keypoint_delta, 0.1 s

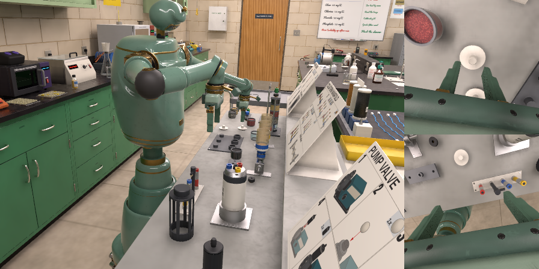R 54 368 1169, 0 100 0, -25 0 -97, 110. L 271 576 1949, 0 100 1, -24 0 -97, 40. Base. Camera 645, 1 33 94, 100 -3 0

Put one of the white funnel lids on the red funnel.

R500500500 L500505500500500500500500500 B500500500
